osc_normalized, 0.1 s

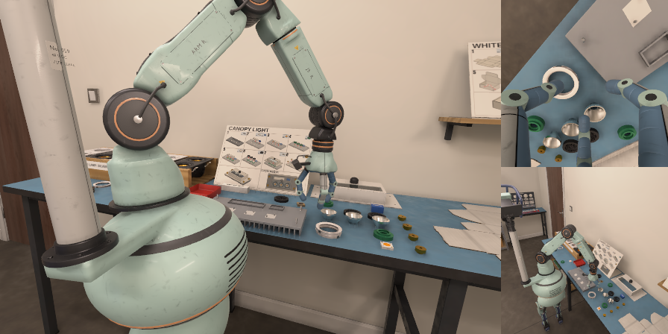R -390 -317 889, 1 0 -100, 28 -96 1, 64, tips 0 -40 146, 35 20 146, -35 20 147. Base. Camera -412 455 1150, 28 -93 -22, -95 -30 3

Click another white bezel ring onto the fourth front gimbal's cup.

[-0.061, 0.070, -0.025, 0.000, 0.000, 0.000, 0.10, 0.000, 0.000, 0.000, 0.000, 0.000, 0.000, 0.000, 0.000, 0.000, 0.000, 0.000, 0.000]
